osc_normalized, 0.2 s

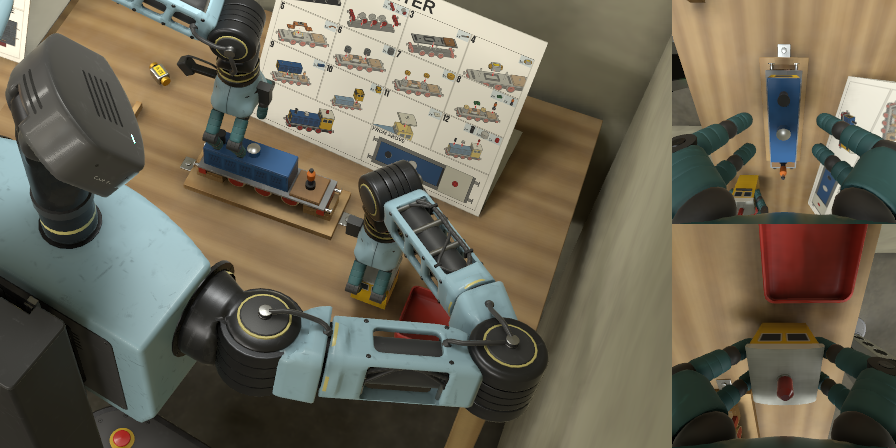R 382 -239 45, 0 0 -100, -98 -17 0, 49, tips 19 -32 119, 19 33 121, -19 33 121, -19 -33 121. L 436 36 137, 0 0 -100, 98 18 0, 61, tips 19 39 122, 19 -38 122, -19 -38 122, -19 39 122. Base. Camera -388 -540 1459, 48 24 -84, 52 -85 6

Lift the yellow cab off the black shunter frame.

[-0.007, -0.001, -0.007, 0.000, 0.000, 0.000, 0.39, 0.000, 0.000, 0.000, 0.000, 0.000, 0.000, 0.000, 0.000, 0.000, 0.000, 0.000, 0.000, 0.000, 0.000, 0.000, 0.000, 0.000, 0.000, -0.10, 0.000, 0.000, 0.000, 0.000, 0.000, 0.000, 0.000, 0.000, 0.000, 0.000, 0.000, 0.000, 0.000, 0.000, 0.000]
